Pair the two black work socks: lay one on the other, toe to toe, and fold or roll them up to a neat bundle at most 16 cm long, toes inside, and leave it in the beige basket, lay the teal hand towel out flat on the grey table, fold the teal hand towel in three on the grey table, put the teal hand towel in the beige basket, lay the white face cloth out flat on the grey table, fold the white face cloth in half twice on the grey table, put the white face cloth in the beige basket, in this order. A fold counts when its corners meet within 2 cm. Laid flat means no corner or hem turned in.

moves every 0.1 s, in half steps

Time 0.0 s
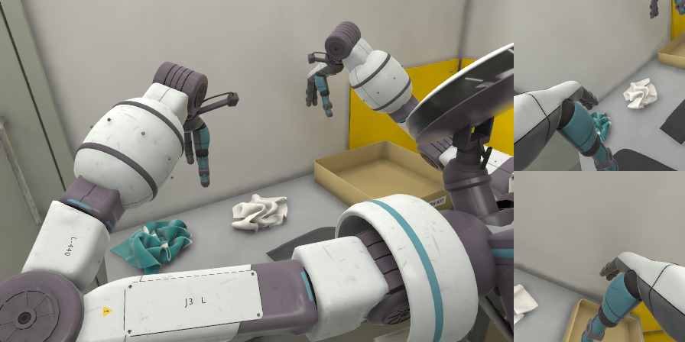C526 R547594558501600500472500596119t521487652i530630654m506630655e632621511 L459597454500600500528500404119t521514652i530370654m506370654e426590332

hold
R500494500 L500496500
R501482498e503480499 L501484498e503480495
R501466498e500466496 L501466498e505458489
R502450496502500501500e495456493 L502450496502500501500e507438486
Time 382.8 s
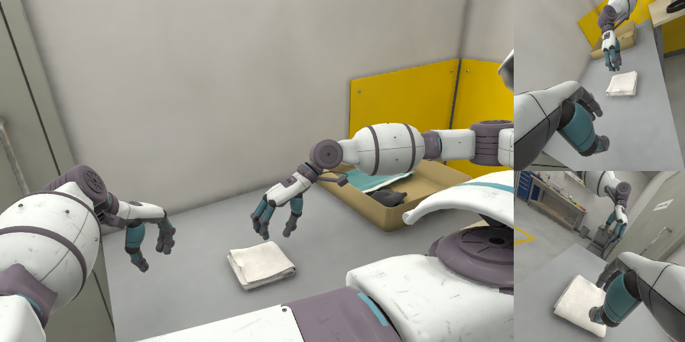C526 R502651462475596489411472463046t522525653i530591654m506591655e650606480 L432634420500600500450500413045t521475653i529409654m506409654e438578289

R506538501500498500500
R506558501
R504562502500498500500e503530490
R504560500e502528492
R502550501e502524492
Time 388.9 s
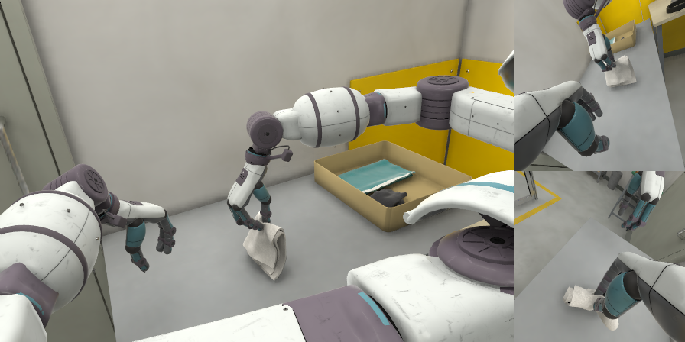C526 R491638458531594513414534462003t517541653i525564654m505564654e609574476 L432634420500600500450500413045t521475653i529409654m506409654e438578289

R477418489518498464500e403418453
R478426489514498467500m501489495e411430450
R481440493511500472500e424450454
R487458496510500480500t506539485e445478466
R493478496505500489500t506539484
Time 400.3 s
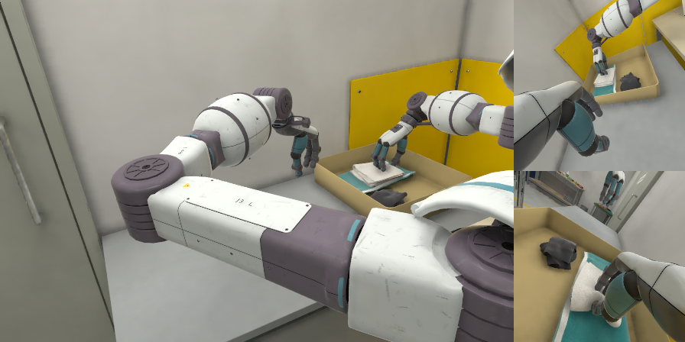C526 R613661571487599496406486470023t522537653i530581654m506580654e669597480 L527624499500600500439500420045t521475653i529409654m506409654e453574382

Rt500499500i500499500m501500500
R502500501t499496500i500503500m500504500
R504498502t500493500i500507500m500508500
R505498503t500490500i500510500m499510500
Rt500490500i500510500m500510500
R506500501
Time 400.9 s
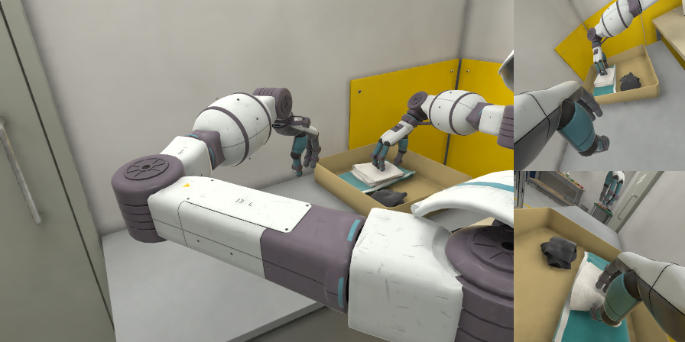C526 R614661572487599496406486470042t521527653i530589654m506590655e669597480 L527624499500600500439500420045t521475653i529409654m506409654e453574382

hold
R505500503t500498500
R505498503
R507488504501500498500
R510476503501500494500
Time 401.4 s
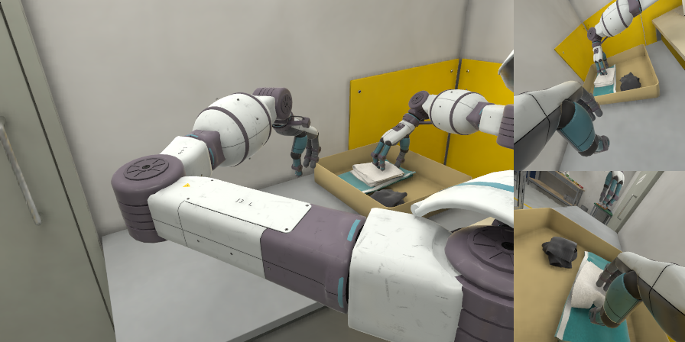C526 R615660572487599496406486470049t521523653i530593654m506593655e669596480 L527624500500600499439500420045t521475653i529409654m506409654e453575382

R508458502503500488500
R504444497505500485500
R496428485509500478500
R489424472509500473500e556442494
R486430469509500473500
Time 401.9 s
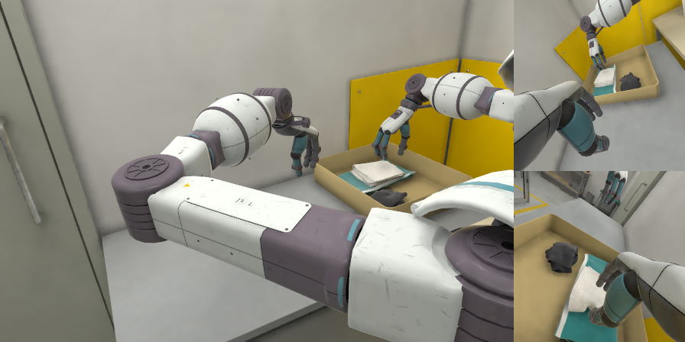C526 R616646570503600501405504469049t521523653i530593654m506593655e679587480 L527624500500600499439500420045t521475653i529409654m506409654e453575382

R488446474506500478500
R492472485
hold
hold
R501502503500500500500
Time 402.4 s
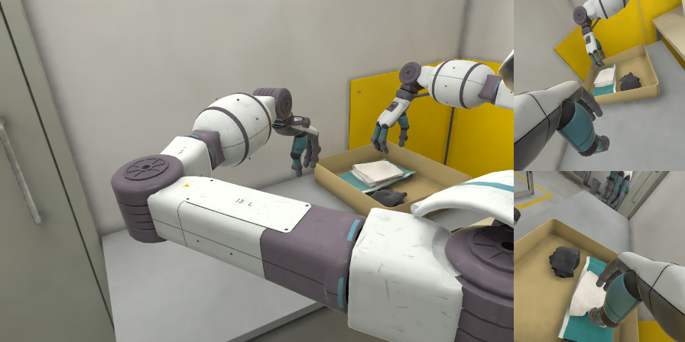C526 R615639567513599504406514470049t521523653i530593654m506593655e683581479 L527624500500600499439500420045t521475653i529409654m506409654e453574382

R500500500
hold
R490506493
R470516483500500496500
R451528474502500492500
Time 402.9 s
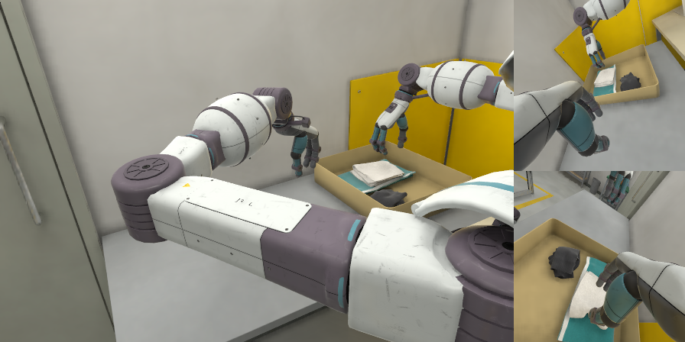C526 R613640566514599504406515470050t521523653i530593654m506593655e682582479 L527624499500600500439500420045t521475653i529409654m506409654e453574382

R437534465504500491500e491504505
R434538461504500491500e489506504
R433538460502500492500e483506503
R440540464502500492500
R450544471503500495500
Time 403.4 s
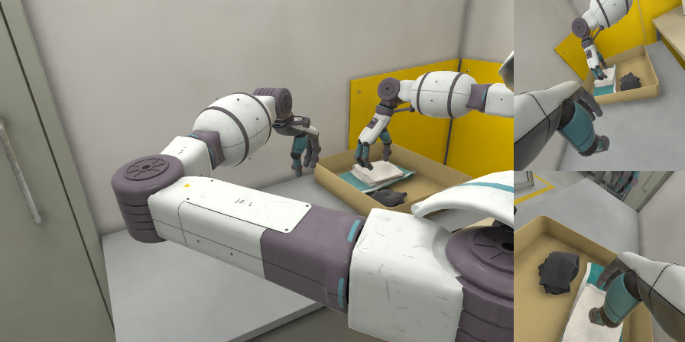C526 R597650557523597507407524470050t521523653i530593654m506593655e678584480 L527624499500600499439500420045t521475653i529409654m506409654e453575382

R465542481502500496500
R485540490
R496534498
R500530500
R500528500
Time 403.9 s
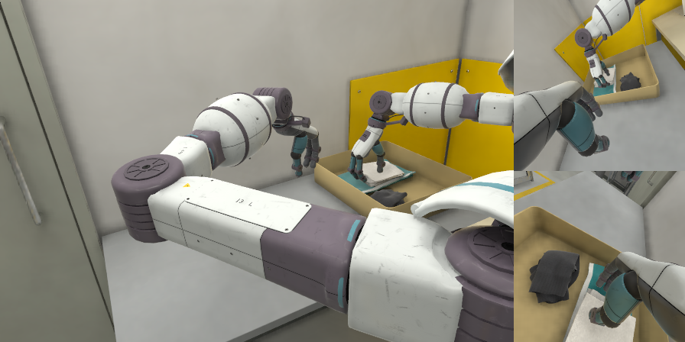C526 R592659554524597507408526471050t521523653i530593654m506593655e676588480 L527624500500600499439500420045t521475653i529409654m506409654e453575382

R501528498
R502522501e498504499
R500510500
hold
hold
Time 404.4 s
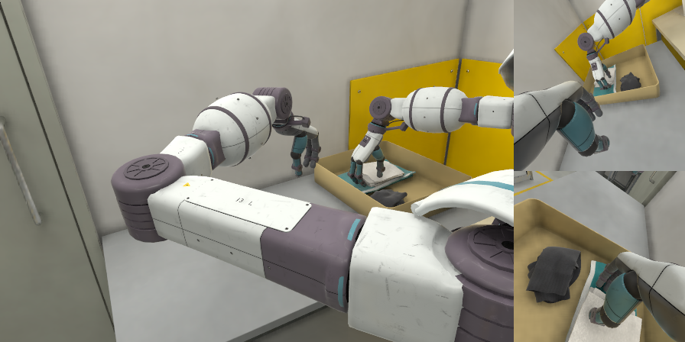C526 R592663554524597507408525471050t521523653i530593654m506593655e675589480 L527624500500600500439500420045t521475653i529409654m506409654e453574382

hold
hold
R504500502
R507500504
R510500503
R510498503
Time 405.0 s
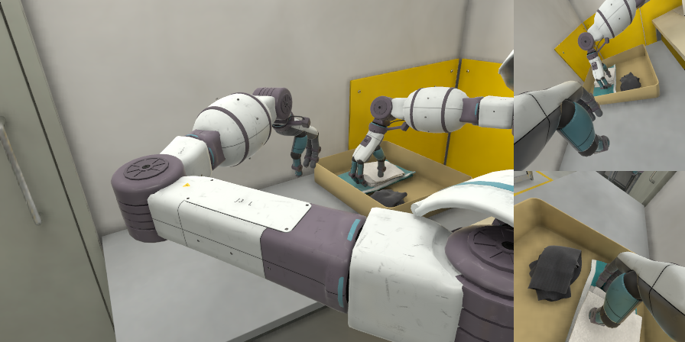C526 R593663555524597508408525471050t521523653i530593654m506593655e676589480 L527624499500600500439500420045t521475653i529409654m506409654e453574382

R510498503
R510500503
hold
hold
hold
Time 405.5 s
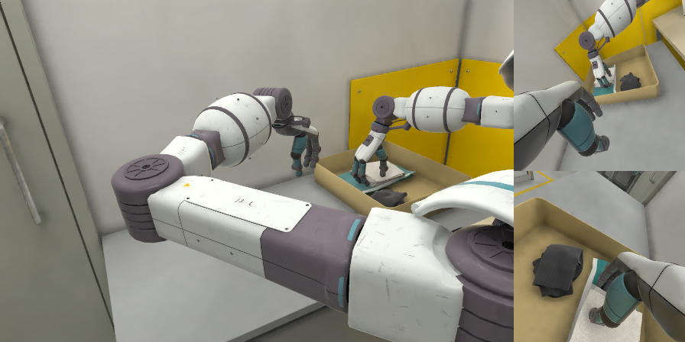C526 R595663555524597508408525471050t521523653i530593654m506593655e677589480 L527624499500600500439500420045t521475653i529409654m506409654e453574382

R496492498
R492482498
R493466501
R498454504
R502444505e500470504
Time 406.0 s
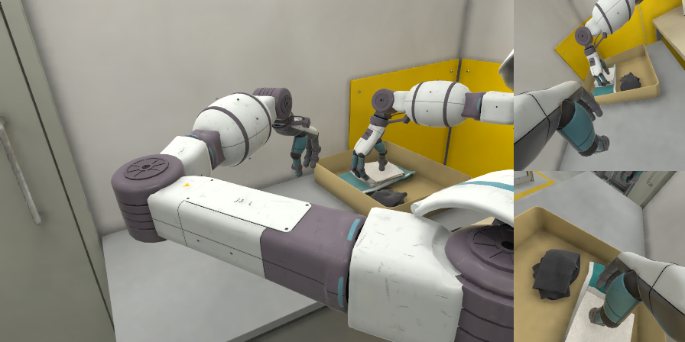C526 R594656555524597508408525471050t521523653i530593654m506593655e677587480 L527624500500600499439500420045t521475653i529409654m506409654e453574382

R504444506
R504448506
R503458504
R501474503
hold
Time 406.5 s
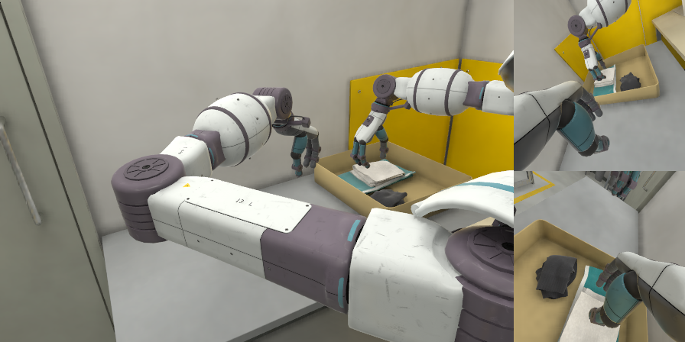C526 R595646556524597508408525471050t521523653i530593654m506593655e677582480 L527624499500600500439500420045t521475653i529409654m506409654e453575382

hold
hold
R519502507498500508500
R542504514495500515500
R570508525492500525500
R580510528489500532500e545526484
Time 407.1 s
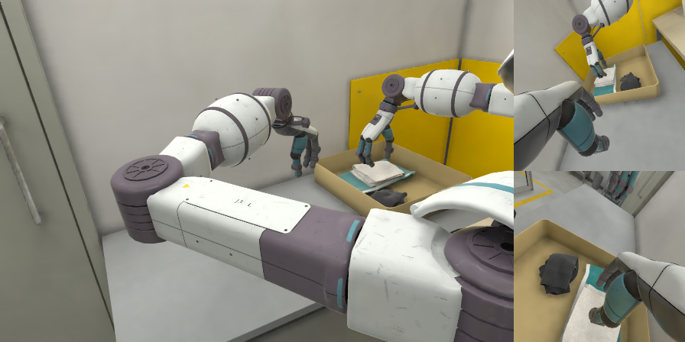C526 R601646558515599505406516470050t521523653i530593654m506593655e682585479 L527624499500600500439500420045t521475653i529409654m506409654e453575382

R589512532489500537500e543528485
R585512531490500535500
R572522526490500529500
R555530520491500522500
R530538510494500513500
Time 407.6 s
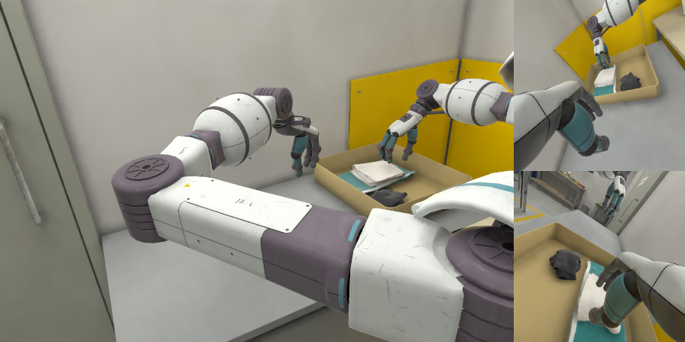C526 R619650565487599496406486469050t521523653i530593654m506593655e688593476 L527624499500600500439500420045t521475653i529409654m506409654e453575382

R513540504
R500538500500500500500
R498536499
R493526496
R487514494
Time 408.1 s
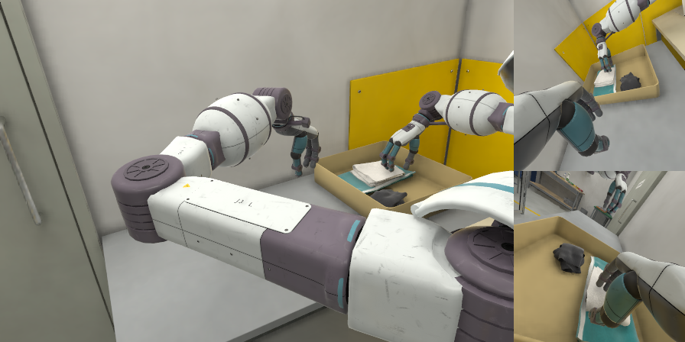C526 R620660565485599495406484470050t521523653i530593654m506593655e686598476 L527624499500600500439500420045t521475653i529409654m506409654e453575382

R483504494e503496499
R481500493
R483498494
R482500491
R484502492
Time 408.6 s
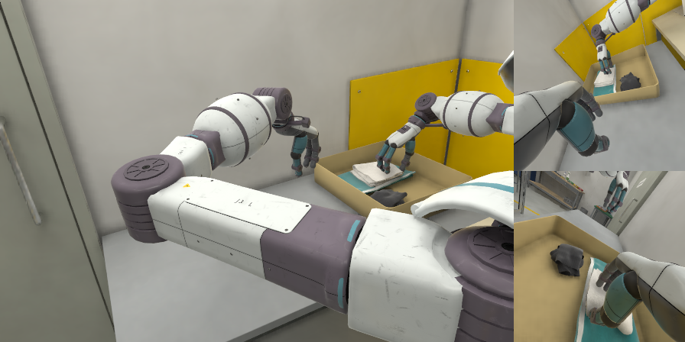C526 R616660564485599495406484470050t521523653i530593654m506593655e686598476 L527624499500600500439500420045t521475653i529409654m506409654e453575382

R483502494
R483500494
R482500491
R482500491
R483500494
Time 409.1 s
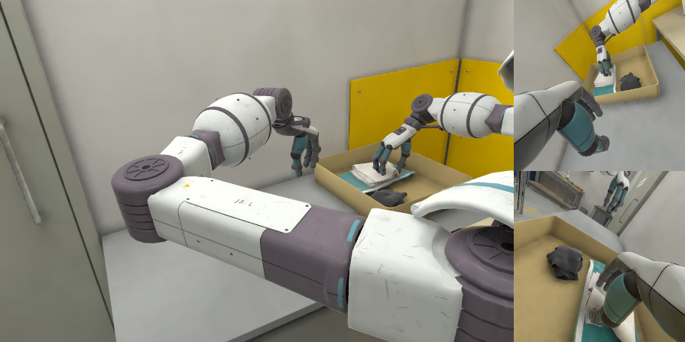C526 R612660561485599495406484470050t521523653i530593654m506593655e687598476 L527624499500600499439500420045t521475653i529409654m506409654e453575382

R488500497
hold
hold
hold
R510500503
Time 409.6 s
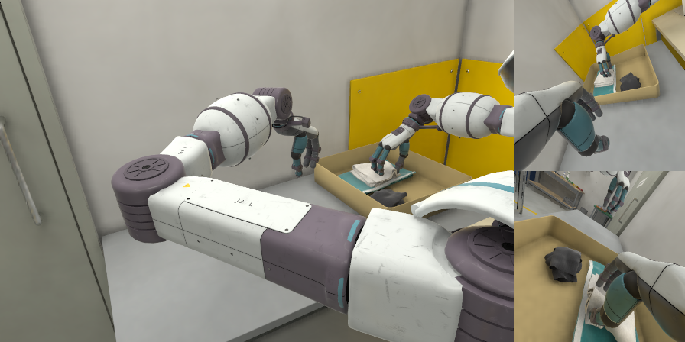C526 R610660561485599495406484470050t521523653i530593654m506593655e687598476 L527624499500600500439500420045t521475653i529409654m506409654e453575382

R517500506
R522500509
R522500511
R522500511
R522500509e499492502
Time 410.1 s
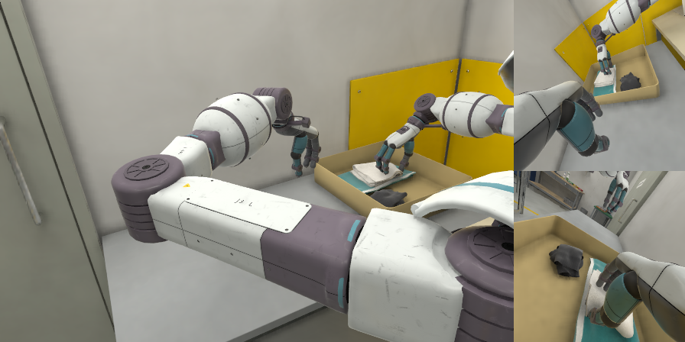C526 R616660563485599495406484470050t521523653i530593654m506593655e686598476 L527624500500600500439500420045t521475653i529409654m506409654e453575382

R521500508
R522496509
R518488509
R514476507
R507464504
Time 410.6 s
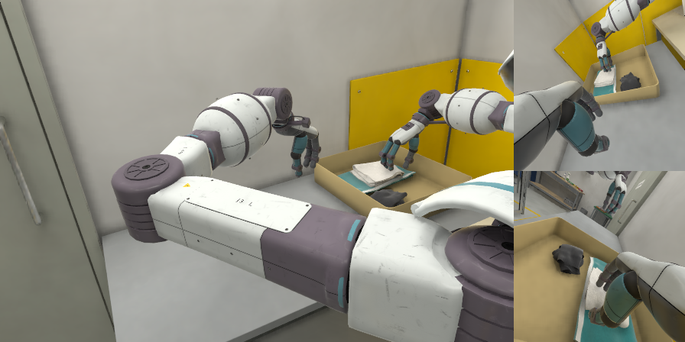C526 R620657565485599495406484470050t521523653i530593654m506593655e687597476 L527624500500600499439500420045t521475653i529409654m506409654e453575382

R496458498
R471464486499500502500
R446476474498500504500e513490495
R426492464497500505500
R418498462498500508500
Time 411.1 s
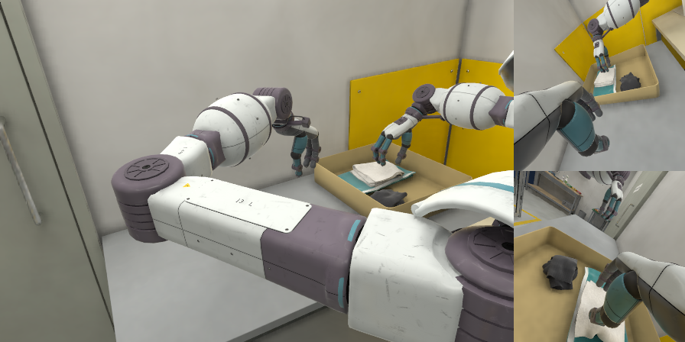C526 R609651560483598494406482470050t521523653i530593654m506593655e689594476 L527624499500600499439500420045t521475653i529409654m506409654e453575382

R416504459498500508500
R418504462498500508500e496512500
R425510463496500507500e491512500
R434520467497500505500e489514499
R457530479
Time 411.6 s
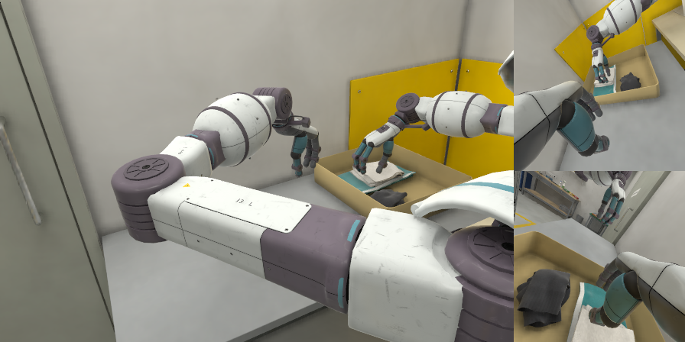C526 R591653551478597493407477470050t521523653i530593654m506593655e687598476 L527624499500600500439500420045t521475653i529409654m506409654e453574382

R482536491
R498526499
hold
hold
hold
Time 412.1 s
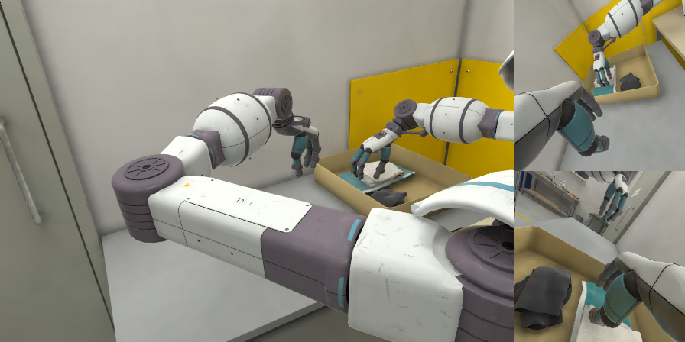C526 R589658550477597493407476470050t521523653i530593654m506593655e686600476 L527624500500600500439500420045t521475653i529409654m506409654e453574382

R500500500
R500504500
R500512500
R500518500
R500520500
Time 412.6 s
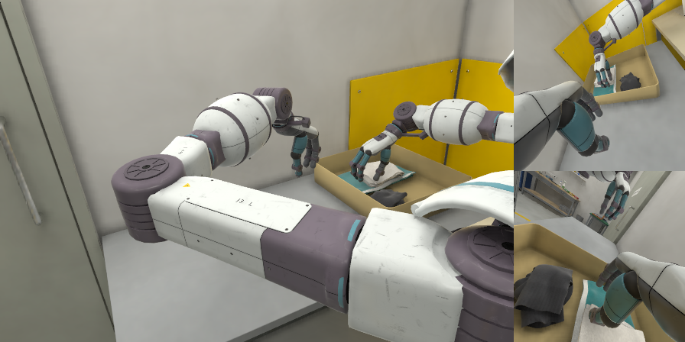C526 R589660550477597493408476470050t521523653i530593654m506593655e686601475 L527624499500600499439500420045t521475653i529409654m506409654e453575382

R497514501
R496508500
R493504501
R491502500
R491502500
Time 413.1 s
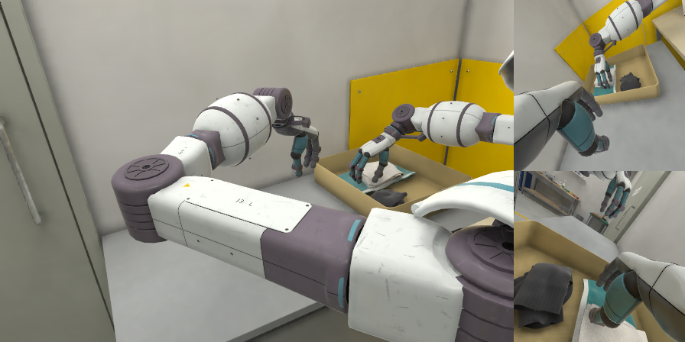C526 R587662550478597493407476470050t521522653i530593654m506593655e685602476 L527624499500600500439500420045t521475653i529409654m506409654e453574382

hold
hold
hold
R500498500499500502500
hold
R497498501
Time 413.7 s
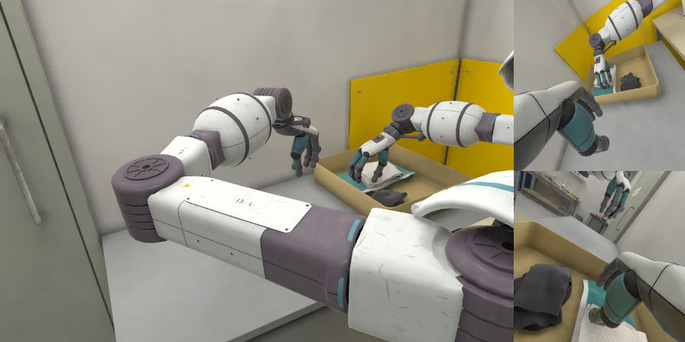C526 R587661550477597492408476470050t521522653i530593654m506593655e684602476 L527624499500600500439500420045t521475653i529409654m506409654e453575382

R496498500
R493498501
R493500501
R491500500
R494500499
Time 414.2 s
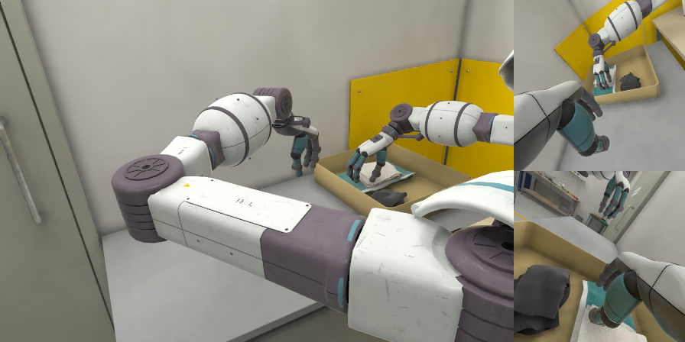C526 R585661551477597492408476470050t521522653i530593654m506593655e683602476 L527624499500600499439500420045t521475653i529409654m506409654e453575382

R496500500t501501500
hold
hold
Rt500501500
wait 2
R500498500
hold
R498498499
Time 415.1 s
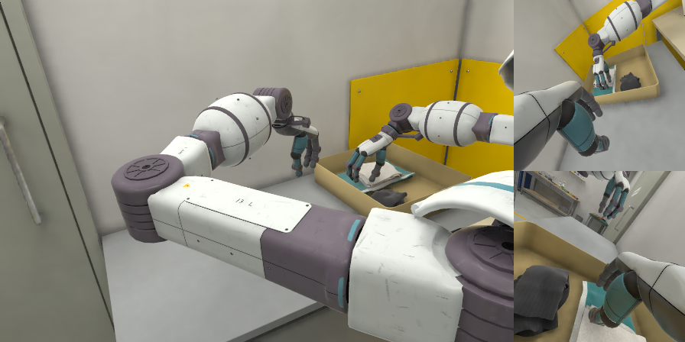C526 R585661551477597492408476470050t522523653i530593654m506593655e683602476 L527624499500600500439500420045t521475653i529409654m506409654e453575382

R496500500
R494500499t499501500
R493500501
R493498501
R494498499
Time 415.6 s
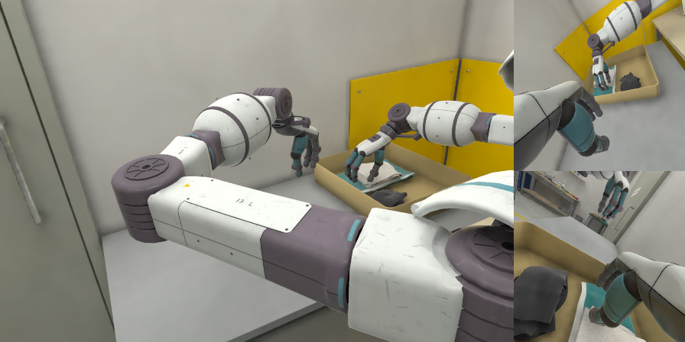C526 R583660551477597492408476470049t521523653i530593654m506593655e682602476 L527624499500600499439500420045t521475653i529409654m506409654e453575382

hold
hold
hold
R502502501
R506502501
R509500500
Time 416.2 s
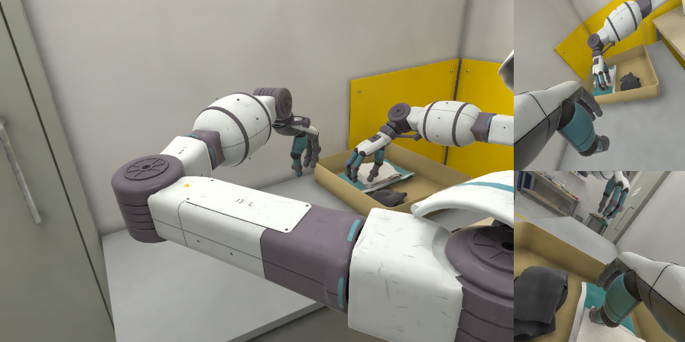C526 R584660550477597492408476470049t521524653i530593654m506593655e682603476 L527624499500600500439500420045t521475653i529409654m506409654e453575382

R510500498t501500500e510494498
R508500497t501499500e510492498
R508500497
R507500499
R507500499
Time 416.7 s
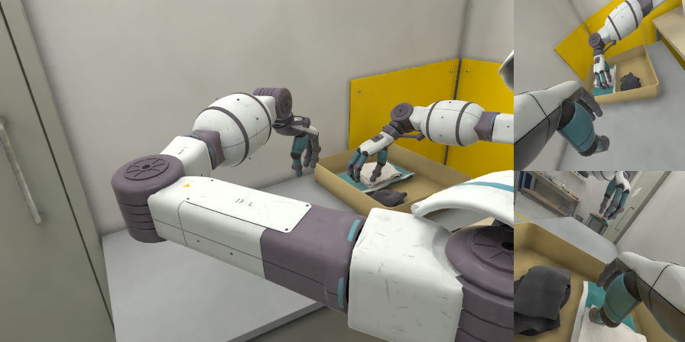C526 R586660550477597492408476470049t521523653i530593654m506593655e684602476 L527624499500600500439500420045t521475653i529409654m506409654e453574382

R504500500t500499500
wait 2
Rt500499500
hold
R502500501
R504500500t500499500
R505500498
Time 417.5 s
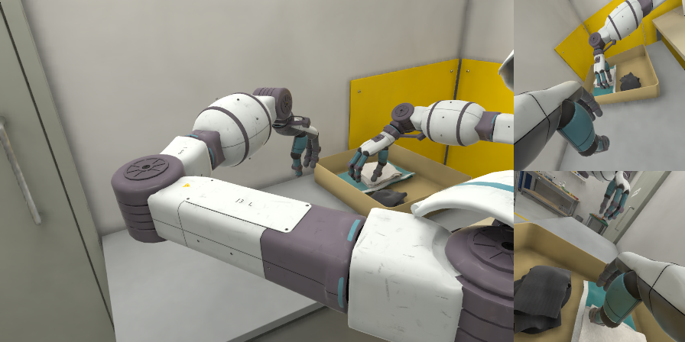C526 R587660550477597492408476470049t521523653i530593654m506593655e685602476 L527624499500600500439500420045t521475653i529409654m506409654e453574382

R507500499t500498500
R506500501
R506500501t500499500
R507500499
R507500499
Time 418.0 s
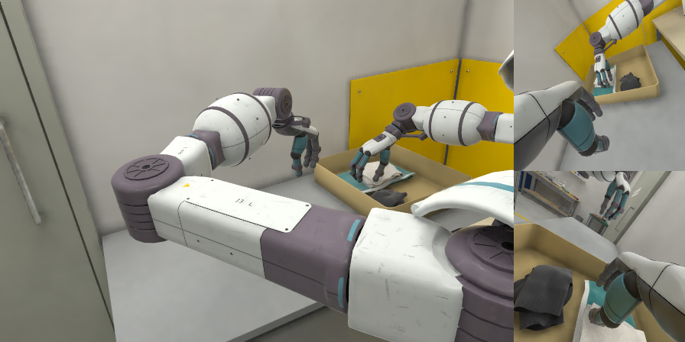C526 R588660550477597492408476470051t521522653i530593654m506593655e686602475 L527624500500600500439500420045t521475653i529409654m506409654e453574382

R507492499
R503476499
R502462501t500503500i500497500m500496500
R499454502501502498500t500507500i500494500m500495500
R499460511502508496500t500510500i500491500m500495500
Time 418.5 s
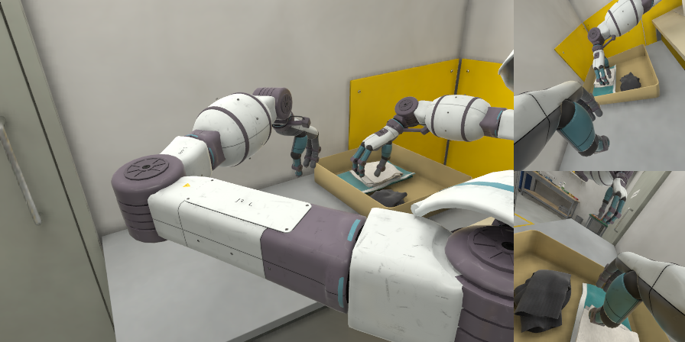C526 R589655550477597492408476470048t521523653i530592654m506591655e688599475 L527624500500600499439500420045t521475653i529409654m506409654e453574382

R500476522503518495500t500504500i500496500m500495500e511476501
R504492533502528492500t500504500i500496500m500495500
R505500540501534489500t500499500i500501500m500499500
R504504542502534487500t501507498i500495499m500499499
R503506544502534487500t500501500i500499500m500499500
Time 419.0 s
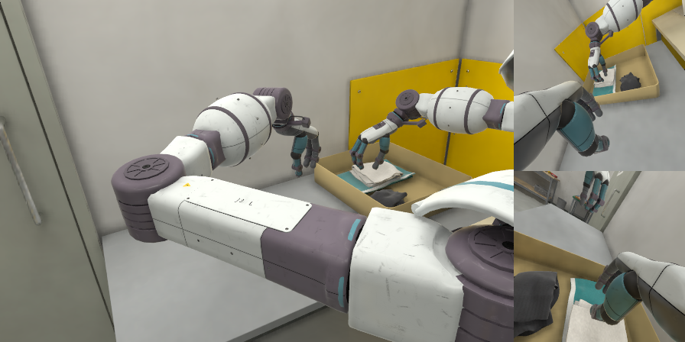C526 R590651558484599498402484493034t522531653i530585654m506586654e689594476 L527624499500600499439500420045t521475653i529409654m506409654e453574382

R503502544502534487500t500501500m500499500
R503504544502534487500t500508498i500496499m500496499e495474506
R503504544502534487500t500499500i500500501m500499500
R503504544500534487500t500502500i500499500m500499500
R503504539499532488500t500506499i500496499m500498500
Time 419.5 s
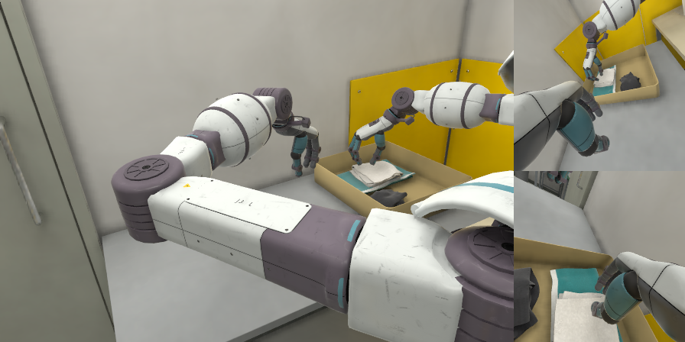C526 R591652569495600500403495522028t522534652i530582655m506583654e687589477 L527624499500600499439499420045t521475653i529409654m506409654e453575382

R500504531498526490500t500499501i500499500m500501500
R501502521499518493500t500497501i500502501
Ri500504501
R501500503
hold
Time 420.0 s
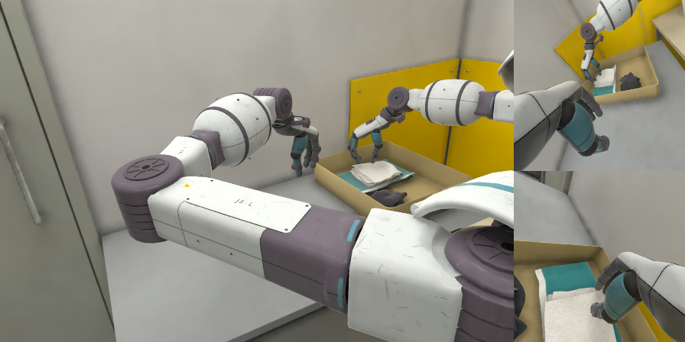C526 R592653574500600499406500535029t522533653i530583655m506584654e684587478 L527624500500600499439500420045t521475653i529409654m506409654e453575382

Rm500499500
R500502500
R502512501
R502522501
R502528501
R501528503
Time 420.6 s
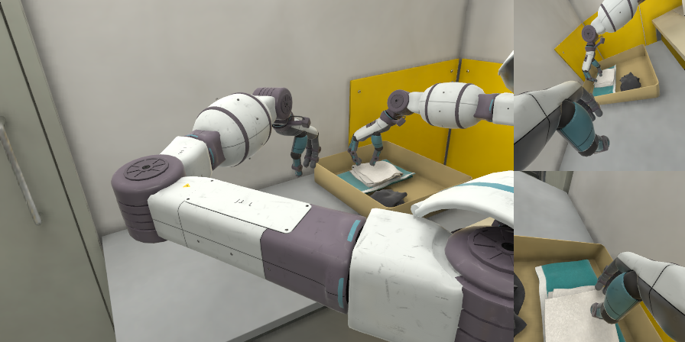C526 R592656574500600500406500535030t522533653i530583654m506583654e683589478 L527624499500600500439500420045t521475653i529409654m506409654e453575382

R503526504
R501524503
R499516506
R496506507
R496500509e487496505
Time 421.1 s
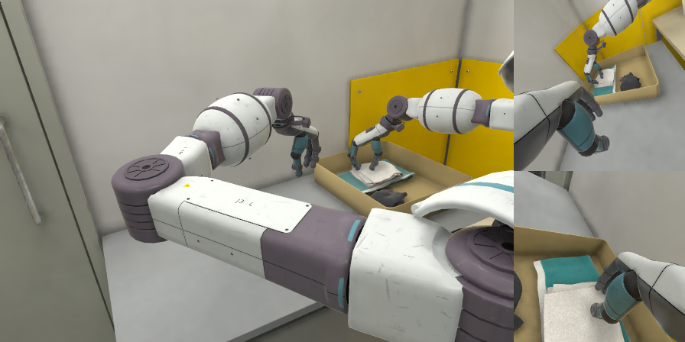C526 R592661575500600499406500535030t522533653i530583654m506583654e681592479 L527624500500600500439500420045t521475653i529409654m506409654e453575382

R496500509e488494503
R495500511
R493500510
R496500509
R496500509
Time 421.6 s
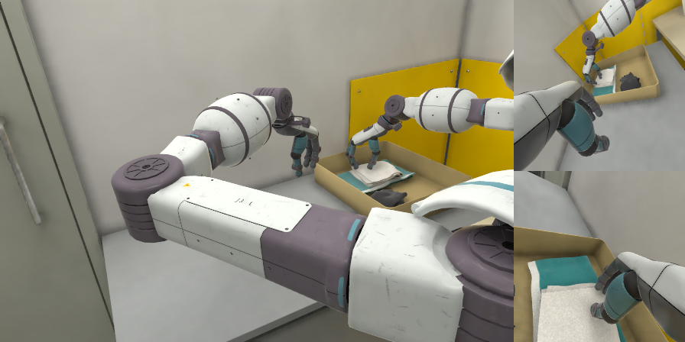C526 R591661578500600499406500535030t522533653i530583654m506583654e678591479 L527624500500600499439500420045t521475653i529409654m506409654e453574382

hold
hold
hold
R498498504
R495498506
R493500510
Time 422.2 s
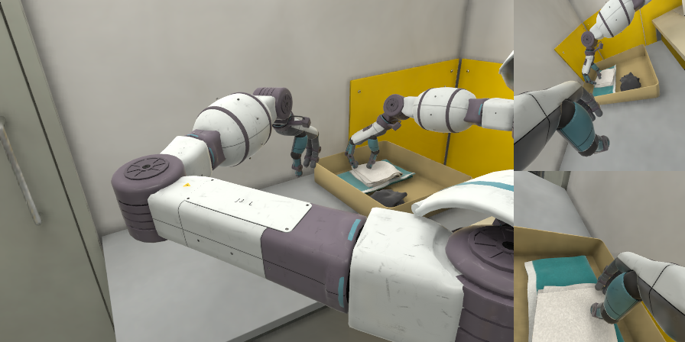C526 R590661579500600500406500535030t522533653i530583654m506583654e676591480 L527624499500600500439500420045t521475653i529409654m506409654e453574382

R494498508
R497486505
R499470502
R503460499502500501500
R507458495502498501500
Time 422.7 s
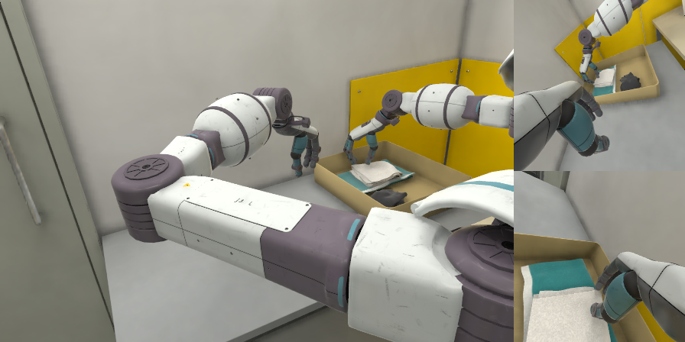C526 R589657580500600500406500535030t522533653i530583654m506583654e675590480 L527624500500600499439500420045t521475653i529409654m506409654e453574382

R525468485504492506500e544490492
R543480472503486512500e569500482
R563496462503482517500e586516475
R569502460504480520500e587526467
R569508458503478521500e582530464
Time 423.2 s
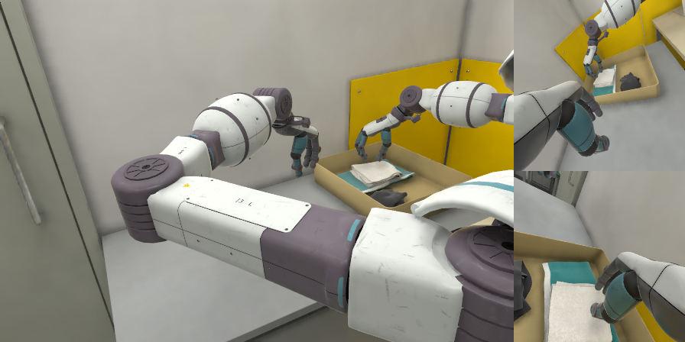C526 R598651574491600503404491525030t522533653i530583654m506583654e692591475 L527624500500600500439500420045t521475653i529409654m506409654e453574382

R567508459501478521500
R558508464500482518500
R545506471500486513500
R526504484500490509500
R510502494498496504500
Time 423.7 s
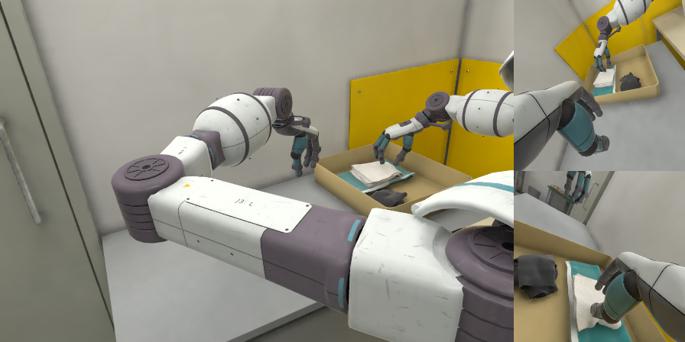C526 R612653565476597503403476509030t522533653i530583654m506583654e705596468 L527624499500600500439500420045t521475653i529409654m506409654e453575382

hold
hold
R500500500
R497504496
R490514488
